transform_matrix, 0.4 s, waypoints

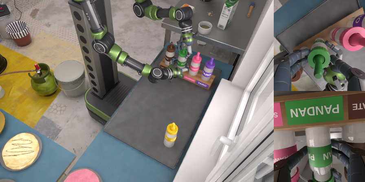R 516 94 99, -7 97 -21, -100 -8 0, 48, tips 0 -33 145, 12 33 146, -12 32 147. L 516 99 176, 0 0 -100, 86 -52 0, 48, tips 0 33 145, 12 -32 147, -12 -32 147. Base. Camera 892 -894 1137, -36 49 -79, 81 59 -1
right matrix: 0.017 -0.997 -0.073 0.516 -0.210 -0.075 0.975 0.094 -0.978 -0.001 -0.211 0.099; gripper: 0.048; thumb: 0.000 -0.033 0.145; index: 0.012 0.033 0.146; middle: -0.012 0.032 0.147
left matrix: 0.516 0.857 -0.003 0.516 0.857 -0.516 -0.001 0.099 -0.003 -0.002 -1.000 0.176; gripper: 0.048; thumb: 0.000 0.033 0.145; index: 0.012 -0.032 0.147; middle: -0.012 -0.032 0.147
base: 0.000 0.000 0.000

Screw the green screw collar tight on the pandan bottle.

right matrix: 0.018 -0.997 -0.071 0.517 -0.211 -0.073 0.975 0.093 -0.977 -0.003 -0.212 0.098; gripper: 0.033; thumb: 0.000 -0.010 0.138; index: 0.012 0.014 0.142; middle: -0.012 0.014 0.143
left matrix: 0.978 0.208 -0.001 0.516 0.208 -0.978 -0.002 0.099 -0.002 0.002 -1.000 0.176; gripper: 0.028; thumb: 0.000 0.011 0.138; index: 0.012 -0.014 0.142; middle: -0.012 -0.014 0.142
